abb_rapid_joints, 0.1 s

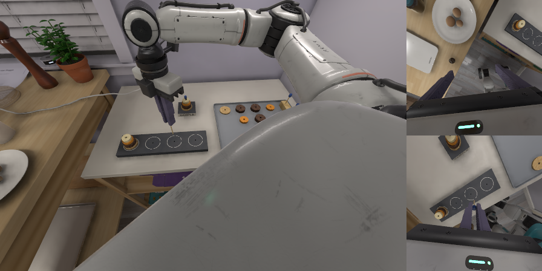R joints 94 43 -87 105 95 -96 140, 444 -184 171, -1 0 -100, -98 -22 1, 12. L joints 132 47 -110 99 119 -97 49, 428 241 317, 0 0 -100, 0 -100 0, 128. Torso joints 336. Base. Head -42 53. Camera 125 -50 517, 45 -40 -80, -67 -74 0
T_ROB_R: MoveAbsJ [94.4,42.9,-86.5,105.0,95.0,-95.8,139.8], vmax, fine, tool0;
T_ROB_R: g_MoveTo 11.5;
T_ROB_L: MoveAbsJ [132.2,47.0,-109.9,99.5,119.4,-97.5,49.5], vmax, fine, tool0;
T_ROB_L: g_MoveTo 128.0;
Set_torso [336.2];
Set_base [0.0,0.0,0.0];
Set_head [-42.0,53.0];

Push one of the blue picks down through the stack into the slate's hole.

T_ROB_R: MoveAbsJ [95.0,33.7,-87.5,96.2,94.6,-94.8,140.1], vmax, fine, tool0;
T_ROB_R: g_MoveTo 7.2;
T_ROB_L: MoveAbsJ [132.1,47.0,-109.9,99.4,119.4,-97.5,49.4], vmax, fine, tool0;
Set_base [-0.1,0.0,0.0];
Set_head [-41.9,53.0];
